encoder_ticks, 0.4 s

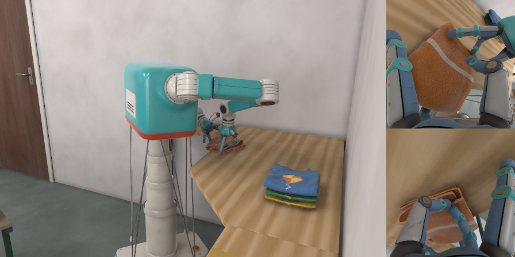R joints 82 35 -97 117 67 -61 -24, 346 -59 27, 9 15 -98, -63 78 6, 0, tips 0 -8 118, 92 0 112, 0 4 115, -91 0 112. L joints 28 49 -61 122 -135 28 -3, 352 53 35, 29 -81 -50, 11 -50 86, 72, tips 0 42 123, 93 0 111, 0 -43 123, -96 0 108. Torso joints 427. Base. Camera -415 -1393 564, 38 88 -28, 92 -39 0
2987,2450,944,3377,2806,1356,1772,0,0,-8,118,92,0,112,0,4,115,-91,0,112,2370,2609,1350,3438,506,2361,2017,72,0,42,123,93,0,111,0,-43,123,-96,0,108,427,0,0,2048

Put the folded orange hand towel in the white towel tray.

2976,2476,950,3372,2831,1388,1729,0,0,7,108,85,0,118,0,-16,100,-83,0,119,2371,2608,1350,3438,506,2362,2017,72,0,42,123,96,0,108,0,-42,123,-96,0,108,427,0,0,2048
